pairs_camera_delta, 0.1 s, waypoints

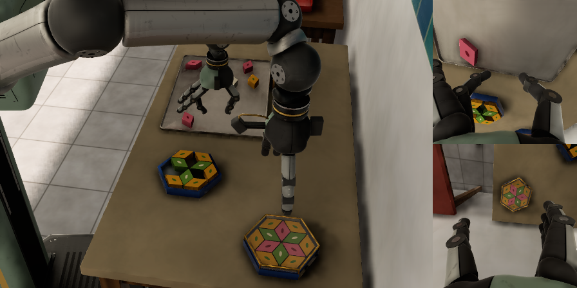R 120 58 928, -1 76 65, -3 -65 76, 126, tips 0 -75 145, 23 74 147, 0 74 147, -23 74 147. L -1 -101 1447, -2 76 65, 100 1 2, 50, tips 0 35 145, 23 -102 129, 0 -33 147, -23 -103 129. Base. Camera 1741, 0 -76 -65

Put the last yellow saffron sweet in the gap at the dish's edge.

R: position x=+0 y=+0 z=+0 rotation rx=-0.1 ry=+0.0 rz=+0.0 | L: position x=+25 y=-31 z=+37 rotation rx=+0.5 ry=+4.2 rz=+3.5 grip=+1 thumb thumb_x=+0 thumb_y=+0 thumb_z=+0 index index_x=+0 index_y=+0 index_z=+0 middle middle_x=+0 middle_y=+0 middle_z=+0 ring ring_x=+0 ring_y=+0 ring_z=+0 | base forward=-1 left=+0 turn_left=+0.0
